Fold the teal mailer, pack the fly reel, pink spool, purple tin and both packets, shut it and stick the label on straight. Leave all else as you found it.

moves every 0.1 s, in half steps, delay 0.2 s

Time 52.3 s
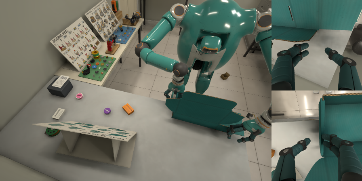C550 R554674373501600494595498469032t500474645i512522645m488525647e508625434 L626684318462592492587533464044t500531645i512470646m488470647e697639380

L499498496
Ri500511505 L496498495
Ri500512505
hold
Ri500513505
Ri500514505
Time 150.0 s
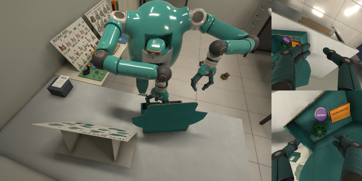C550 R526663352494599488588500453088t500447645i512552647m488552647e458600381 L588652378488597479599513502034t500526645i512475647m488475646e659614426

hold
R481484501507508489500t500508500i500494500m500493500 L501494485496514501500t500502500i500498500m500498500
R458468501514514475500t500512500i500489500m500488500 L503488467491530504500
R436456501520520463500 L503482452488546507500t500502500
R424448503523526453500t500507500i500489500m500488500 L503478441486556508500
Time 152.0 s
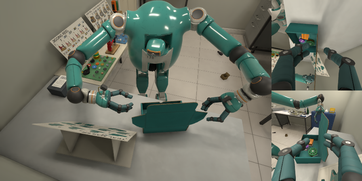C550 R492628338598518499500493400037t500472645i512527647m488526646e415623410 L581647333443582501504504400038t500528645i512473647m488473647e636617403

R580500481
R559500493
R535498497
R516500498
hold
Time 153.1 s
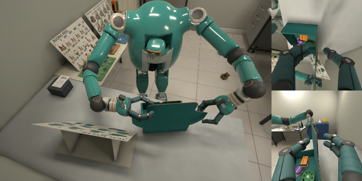C550 R515627329599501489489503401035t500474645i512526647m488525646e430635404 L578651333443582500505503400035t500526645i512475647m488474647e636619403

Rt500504500i500495500m500496500 Lt500495500i500506500m500505500
Rt500504500i500495500m500495500 Lt500495500i500506500m500505500
Rt500504500i500495500m500495500 Lt500495500i500506499m500505500
Rt500504500i500495500 Lt500495500i500506499m500505500
Rt500504500i500495500m500495500 Lt500495500i500506500m500505500
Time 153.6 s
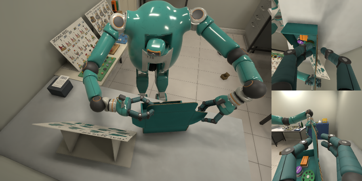C550 R515627329599501489489503401022t500480645i512518647m488519646e430635404 L578651333443582500505503400020t500519645i512483647m488482647e636619403

Rt500504500i500495500m500495500 Lt500495500m500505500
Rt500504500i500495500 Lt500495500i500504500m500505500
Rt500504500i500495500m500495500 Lt500495500i500505500m500505500
Rt500504500i500495500m500495500 Lt500495500i500505500m500505500
Rt500504500i500495500m500495500 Lt500495500i500505500m500505500
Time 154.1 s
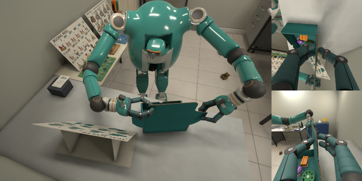C550 R514627329599501489489503401009t500486645i512511647m488512646e430635404 L578651333443582500505503400005t500511645i512490647m488488647e636619403

Rt500504501i500495500m500495500 Lt500501500i500501500m500505500
Rt500504500m500495500 Lt500495498i500505498m500503499
Rt500507497i500494497m500495498 Lt500486492i500512494m500509495
Rt500515491i500487493m500488494 Lt500477487i500518491m500515492
R501500502497500499500t500522486i500481489m500483490 Lt500476486i500519490m500517491
R499502509478496500500t500521487i500483490
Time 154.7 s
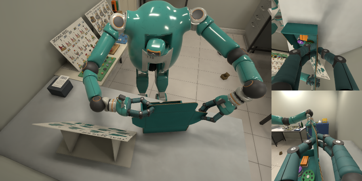C550 R514627329599501489489503401000t500490646i512506647m488507647e430635404 L578651333443582500505503400000t500509646i512493647m488493647e636619403

R497504514455492500500t500522488i500482491m500483491
R497508520430490501500m500484492 Lt500478487
R498512524415486502500i500480490
R498518524408484507500e519508493
R497524520406482512500i500478488m500487493e514498491
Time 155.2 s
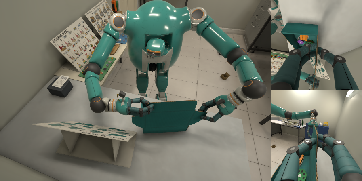C550 R515627332600497495494472404000t500491644i512507647m488504645e432639405 L578651333443582500505503400000t500508645i512494646m488493646e635619403

R498532518406484516500e509496490
R499536513407488520500e501498497
R499536509406490523500e493500503
R498534505406494523500e486504509
R499532503407500524500
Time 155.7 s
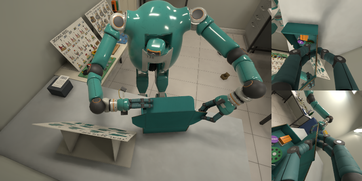C550 R514631338599508508511410458000t500491645i512507646m488504646e436640404 L578651333443582500505503400000t500508645i512494646m488494646e635619403

R499530498407504524500i500480491
R500528494409510526500
R501526491411514525500
R502520493427514521500
R500512494448512515500
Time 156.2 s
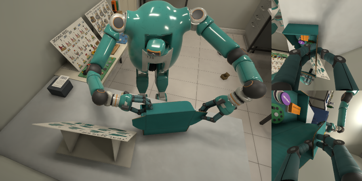C550 R514640338595530491531413538000t500490645i512506646m488504645e431644410 L578651333443582500505503400000t500508645i512494647m488494646e636619403

R500506496471508509500
Rt500525485i500481491m500486493
hold
hold
Rt500513494i500490496m500493497 L501500502
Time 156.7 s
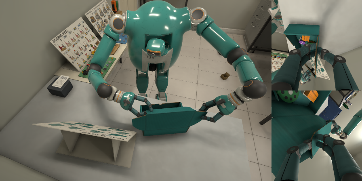C550 R515643337591532472542438566000t500489646i512506646m488505645e429648416 L578651332443582499505503400000t500508645i512493647m488494646e636619403

Rt500500501i500499500m500499500
R497500499t500499500i500502500m500502500
Rt500498499i500503500m500503500
Rt500498499i500503500m500505500
Rt500493499i500508500m500510501
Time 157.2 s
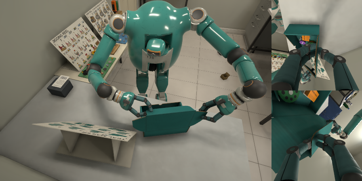C550 R514643337590532471543438566004t500486647i512508646m488505645e429648416 L579651333443582500505503400000t500508645i512493647m488494646e636619403

Rt500485499i500518500m500518501
Rt500489499i500520500m500516501
Ri500517499m500512500
Ri500511499
hold
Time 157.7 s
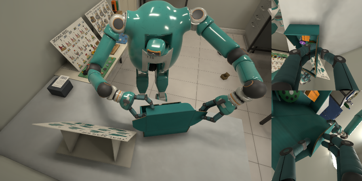C550 R514643337590533471544439566034t500473646i512527646m488522647e429648416 L579651333443582500505503400000t500508645i512493647m488494646e636619403

Ri500501500m500501500
Ri500498501
Ri500496501
Ri500494501
Ri500493501
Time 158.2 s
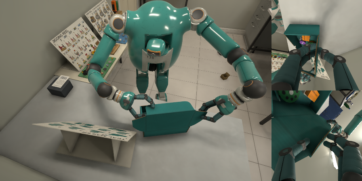C550 R514643337590533471544439566040t500473645i512535646m488526646e429648416 L578651333443582500505503400000t500508645i512494647m488494646e636619403

Ri500492500
Ri500492500
Ri500492500
hold
R488498502i500493499
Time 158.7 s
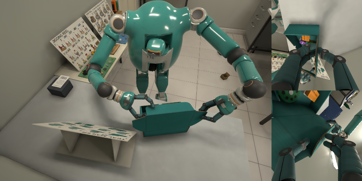C550 R514643337590533471544439566038t500473645i512529647m488526646e429648416 L578651333443582500505503400000t500508645i512493647m488494646e636619403

R469490509i500493499
R450482515498498501500
R436476518497496503500
R435476509490486512500
R446478493482470526500i500500499
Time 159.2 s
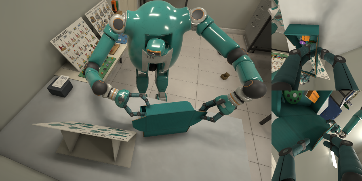C550 R507641339590533471544439566035t500473645i512524647m488526646e425647419 L578651333443582500505503400000t500508645i512493647m488494646e636619403

R457478478475456537500i500503500
R465482470472452540500i500504500
R471484468472452540500
R474486469473452542500i500502500
R474486471471454543500
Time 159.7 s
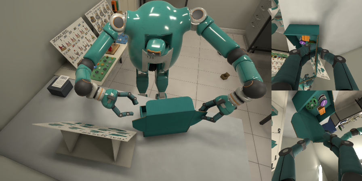C550 R493636335584554491531465588035t500473645i512524646m488526646e422633409 L578651333443582500505503400000t500508645i512493647m488494646e636619403

R476490471471454541500i500501500
R489510476475460535500
R514544486484472525500
R532568494490486514500
R538570499496496506500
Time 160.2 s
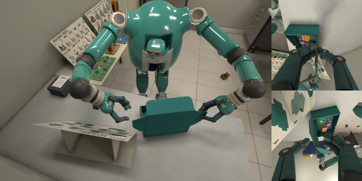C550 R488636329561579505499494600036t500473645i512526646m488526646e431615394 L578651333443582500505503400000t500508645i512493647m488494646e636619403

R533558503
R524542502500500500500
R513524501
hold
hold
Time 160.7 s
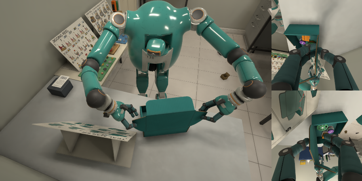C550 R496651328557582506495497600036t500472645i512526646m488526646e436621393 L578651333443582500505503400000t500508645i512493647m488494646e636619403

hold
R499500498t500505500i500495500m500496500 L500500500498498501500t500481490i500518491m500514493
R499500498498500501500 Lt500483491i500516492m500513494
R500500496497498499500t500505500m500496500 L501500502496498500500t500484492i500515492m500512494
R500500494497498499500t500499500i500495500m500496500 L499498503494496500500t500485492i500514493m500511494
R502498493497498499500i500495500m500496500 L499498503496496500500t500485493m500511495
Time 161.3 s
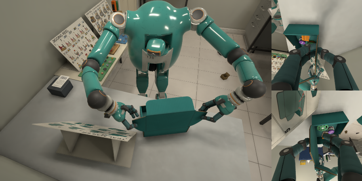C550 R496652328557582505495497600031t500475646i512523646m488523646e436622393 L578651333443582499506502400000t500508645i512494647m488493646e636619403

R500500494496498501500m500496500 L500500500496496500500t500486493
R500500494496498501500i500495500m500496500 L500500500496496500500i500513494m500510495
R500500494497498499500i500495500m500496500 L500500500496496500500
R500500494497498499500i500495500m500496500
R500500494496496500500i500495500m500496500
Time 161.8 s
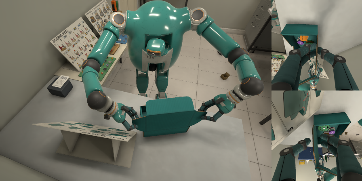C550 R496652327557582504493500600026t500474646i512517646m488518646e437621392 L578651333443582493509498400000t500508645i512493647m488493646e638620405

R500500494i500495500m500496500
R502500495498498501500i500495500m500496500
R502500495498498501500i500495500m500496500
R501500497498502501500i500495500m500496500 L499498503500498500500
R500500506499516498500i500495500m500496500e474508516 L497498510499484503500
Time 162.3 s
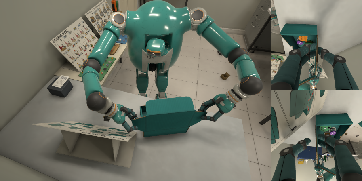C550 R496652325557582503491502600020t500474646i512510647m488513646e438621392 L578651333443582491511497401000t500508645i512493647m488493646e639621406

R500502517499534498500i500499500m500496500 L494500517499466503500
R502502527501552497500m500496500 L491502527499450503500
R504500535500562496500t500501500i500499500m500501500 L487500533500438504500
R509502535500566494500t500505499i500495498m500498499 L482500532498432507500
R513504534502568493500t500511497i500491496m500495497 L479500529499432509500t500487494i500510495m500512495
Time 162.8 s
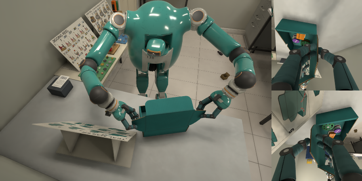C550 R497652327557581490513503599015t500474645i512506647m488507646e431624398 L577651336446581479532497405000t500508645i512494646m488492646e644623412

R518504532501568491500t500516495i500489495m500490496 L476502526499432509500
R520504531501568491500m500492496e497536527 L475504524499432509500
R525506527500566489500m500493497 L470504522498432511500t500485493i500507497m500514494
R531506525500568487500i500496499m500493497 L467506519497432514500
R534508522499568485500t500510496i500497499 L466506513497430514500
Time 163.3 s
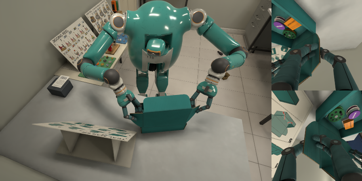C550 R500653335544578456569501572001t500481644i512496643m488503644e422633409 L573652343465578448582499443000t500509646i512496645m488491646e648628419

R534508517498568484500t500511496 L464506507495430515500e420556468
R535510514496566484500i500497499m500493498 L463506505490432514500
R534516517489562483500 L466512511484438515500
R522532526471538479500 L476526522466462513500
R506548534452510480500t500510497i500495498 L487540535448490509500
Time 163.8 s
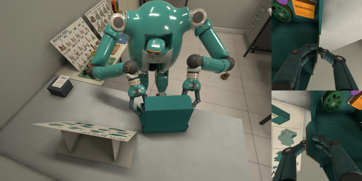C550 R507653340519572433598491519000t500482643i512494642m488502644e435644408 L565653346494572431600509502000t500509645i512495646m488492646e631641413

R495556538441490486500t500510497i500493497 L494548541439510504500
R491558533441480490500 L500550539440522499500
R492556524453480494500i500493496m500492496 L500544528449522496500i500510495m500511495e553516583
R494550519467484497500 L498544524466518494500
R498534511483490500500t500510497i500491495m500491496 L499536513483510496500
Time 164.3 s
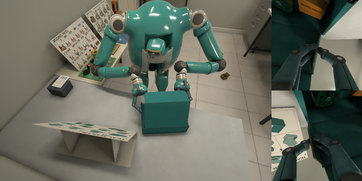C550 R508660348523533408596479517000t500483643i512496644m488502645e429659432 L562660353496534406598521504000t500508645i512494646m488492646e635654430

L498524507
hold
hold
R500508500503500501500t500514495i500489494m500491496 L500512500t500484492i500513494m500514493
R501502497t500517493i500487492m500489494 L499506498t500481490i500515493m500516492
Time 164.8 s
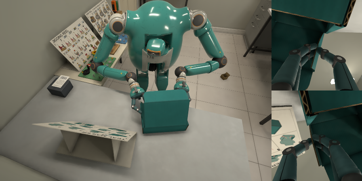C550 R508665350531517406594482527000t500482644i512495644m488501645e426661443 L562663356489516402598519492000t500508645i512494647m488492646e639655438

R503498497 L499500498t500481489i500516492
R507496497t500518493i500486492m500488494 L501496497
R512496498
R514498497i500486491
R515502499 L499504498
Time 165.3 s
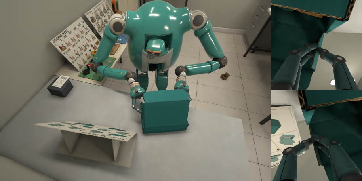C550 R509664350530518406594482527000t500483644i512495644m488500645e426661442 L562662356489518402598519492000t500507645i512494647m488492646e639655437

R515502499
R513502500
R510502498i500484490m500490495
R506504498
hold
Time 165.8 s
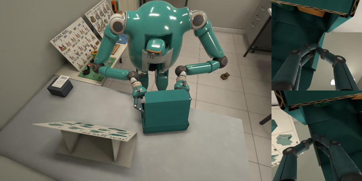C550 R511663350530518406595482527000t500483645i512496644m488499645e429662441 L562662356489518402598519492000t500507645i512494647m488493646e639654437

hold
R506506500
R509506501i500483489m500491495 L500508500
R510508503 L501512502
R508512505503498501500 L501516504504500499500
R507516506i500482488 L500518504
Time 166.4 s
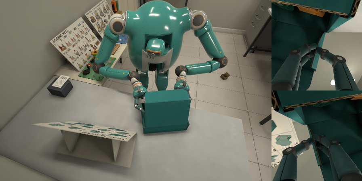C550 R512664350530518406595482527000t500483645i512496645m488499645e430663441 L562662356489518402598519492000t500507645i512493647m488493646e639654437

R505518507 L500520504504500499500
R504520505503500501500i500481487 L500522504506500498500
R504520505 L501522504
R504520505505498502500 L501522504506500500500
R504522505t500517493i500480486m500493496 L499524503
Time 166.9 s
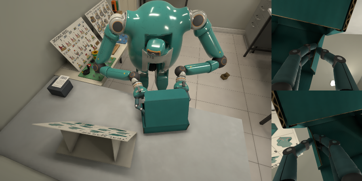C550 R513666352530518406595481527000t500483645i512497645m488499645e430664443 L562665357489519403598519493000t500507644i512493647m488493646e639655439

R503522503 L501522502
R503522503504498500500 L501522502506500498500
R503518503 L502518499t500483491i500518490m500516492
R503516501505500502500 L501514497
Ri500479485m500494497
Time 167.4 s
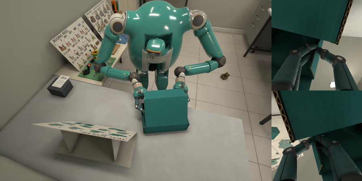C550 R513669353530519407594481527000t500483644i512497645m488498644e430665445 L562669359489521403598519493000t500507644i512493647m488493646e639656441

hold
hold
Rt500509497i500488493m500497499 L500508496
Rt500499500i500499500m500499500 L500510496
R503508501t500498500i500502500m500501500 L502512495
R501506504t500498500i500503500m500503500
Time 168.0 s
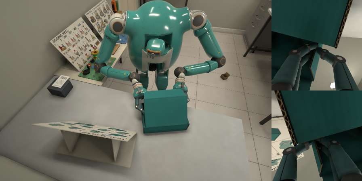C550 R513670354530520407595481526000t500482645i512497646m488499645e431665445 L561670359489522403598519493000t500507644i512493647m488493646e639656441

R497502516t500498500i500504500m500504500 L502510495504500499500
R492496535t500493500i500513500m500514501 L501508497
R486488552t500483500i500524501m500525502 L501508497
R479486557500498500500t500475499i500530501m500523501
R460488543500496500500t500480499i500524501m500522501
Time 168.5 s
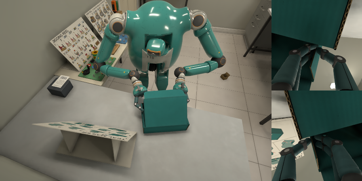C550 R512670359530522407595481527014t500474645i512505646m488506645e429665448 L562670359489522403598519493000t500507644i512493647m488493646e639656441

R442490522500492500500t500494500e431452526
R432496502501490502500t500505501e423436512
R432504485502492506500t500510501m500504500e432432500 Lt500483492i500519490m500515493
R438498461506492517500t500509500
R446488441512494532500t500506500
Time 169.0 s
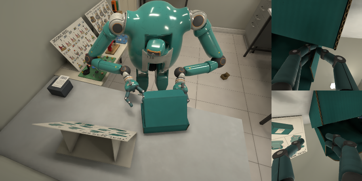C550 R498667366536523409593482532056t500458645i512532647m488532647e414655457 L561670359489522403598519493000t500507644i512493647m488493646e639657441

R459468426517498545500
R470448420520500552500e487398368
R480426429523498555500e503394373
R485408442526498559500
R501400470527490556500
